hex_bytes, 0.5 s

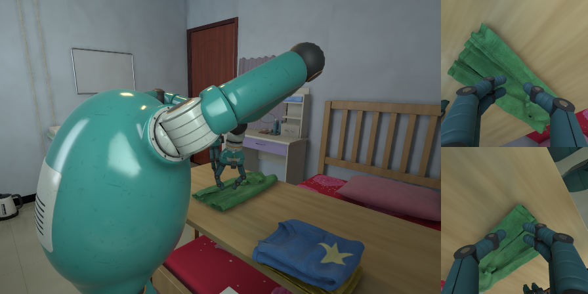R 32 357 848, -10 99 11, -99 -9 -8, 27, tips 0 -23 145, 12 22 146, -12 22 147. L -11 343 1026, 12 99 -7, 8 6 99, 27, tips 0 23 145, 12 -21 147, -12 -21 147. Base. Camera 1273, 0 24 97, 100 -1 0

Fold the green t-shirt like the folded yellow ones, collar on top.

86579979D7C07C35F3C808008008008008008008008008009FE7407C687D7D4A04C8A800800800800800800800800800800800800
